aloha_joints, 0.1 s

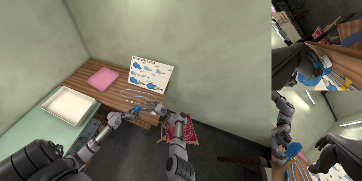R joints 40 -13 35 88 -80 -117, 541 143 128, 13 85 -51, -15 52 84, 60, tips 15 9 124, 24 85 125, 5 84 125, -11 40 66, -27 37 60. L joints -16 7 110 48 -44 -147, 463 231 45, 95 9 -30, 4 92 39, 23, tips 15 -26 124, 22 -64 125, 5 -63 125, -12 -43 56, -28 -40 51. Torso joints 524. Base. Head 37 56. Camera 217 43 826, 45 34 -83, 60 -80 0
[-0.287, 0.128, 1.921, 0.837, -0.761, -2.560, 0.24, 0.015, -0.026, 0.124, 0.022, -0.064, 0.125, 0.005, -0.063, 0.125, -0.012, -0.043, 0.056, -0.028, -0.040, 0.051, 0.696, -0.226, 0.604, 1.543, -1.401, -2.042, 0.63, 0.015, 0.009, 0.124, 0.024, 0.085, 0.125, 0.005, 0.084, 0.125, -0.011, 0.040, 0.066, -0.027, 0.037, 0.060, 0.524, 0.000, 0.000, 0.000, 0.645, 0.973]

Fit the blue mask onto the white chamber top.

[-0.285, 0.068, 1.931, 0.716, -0.788, -2.562, 0.08, 0.019, -0.053, 0.115, 0.021, -0.050, 0.120, 0.005, -0.052, 0.120, -0.012, -0.042, 0.056, -0.027, -0.039, 0.051, 0.697, -0.227, 0.602, 1.543, -1.399, -2.044, 0.63, 0.015, 0.009, 0.124, 0.024, 0.084, 0.125, 0.005, 0.085, 0.125, -0.011, 0.040, 0.066, -0.027, 0.037, 0.059, 0.524, 0.000, 0.000, 0.000, 0.645, 0.974]
